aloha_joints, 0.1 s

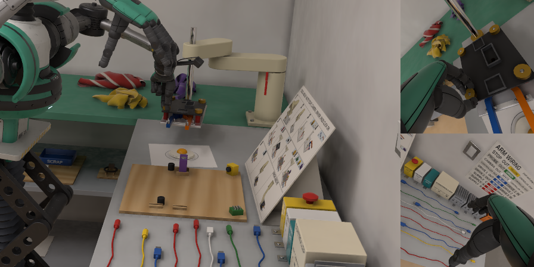R joints 11 98 36 94 97 -95 9, 393 -472 456, 0 0 -100, 100 0 0, 96, tips 15 -12 123, 21 106 124, 4 106 125, -13 107 122, -28 104 102. L joints 112 83 -116 123 -119 109 -46, 363 427 130, -1 1 -100, 12 -99 -1, 14, tips 18 -32 124, 24 -63 125, 5 -59 124, -11 -43 56, -22 -42 51. Torso joints 295. Base. Camera 566 -1638 713, -4 95 -31, 99 7 8
[1.957, 1.444, -2.027, 2.153, -2.070, 1.908, -0.801, 0.14, 0.018, -0.032, 0.124, 0.024, -0.063, 0.125, 0.005, -0.059, 0.124, -0.011, -0.043, 0.056, -0.022, -0.042, 0.051, 0.195, 1.708, 0.636, 1.643, 1.697, -1.664, 0.154, 1.00, 0.015, -0.012, 0.123, 0.021, 0.106, 0.124, 0.004, 0.106, 0.125, -0.013, 0.107, 0.122, -0.028, 0.104, 0.102, 0.295, 0.000, 0.000, 0.000]

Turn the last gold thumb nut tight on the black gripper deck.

[1.957, 1.463, -2.026, 2.170, -2.101, 1.890, -0.854, 0.00, 0.013, -0.059, 0.113, 0.021, -0.046, 0.120, 0.005, -0.051, 0.120, -0.011, -0.043, 0.055, -0.022, -0.042, 0.051, 0.193, 1.711, 0.635, 1.642, 1.699, -1.661, 0.155, 1.00, 0.015, -0.012, 0.123, 0.021, 0.106, 0.124, 0.004, 0.106, 0.125, -0.013, 0.107, 0.122, -0.028, 0.104, 0.102, 0.295, 0.000, 0.000, 0.000]
